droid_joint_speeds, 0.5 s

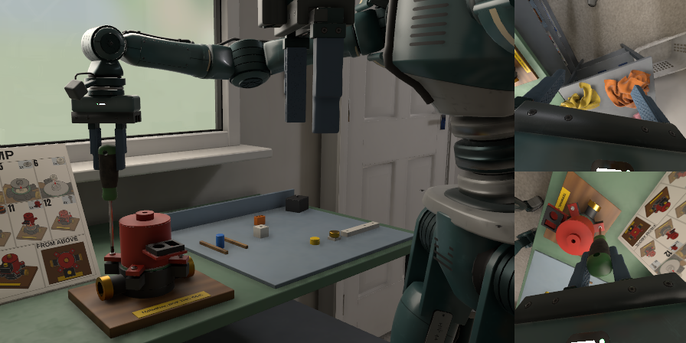R joints 74 22 -65 57 67 -97 132, 602 -196 251, 0 0 -100, 98 -20 0, 31. L joints 102 72 -90 127 100 -97 56, 345 282 365, 0 0 -100, 0 100 0, 110. Torso joints 492. Base. Camera 451 739 393, -12 -98 -17, -99 13 0

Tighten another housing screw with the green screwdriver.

[0.03, 0.00, -0.02, -0.01, 0.02, -0.01, -0.40, 0.80, 0.00, 0.00, 0.00, 0.00, 0.00, 0.00, 0.00, 0.00, 0.001, 0.000, 0.000, 0.000]
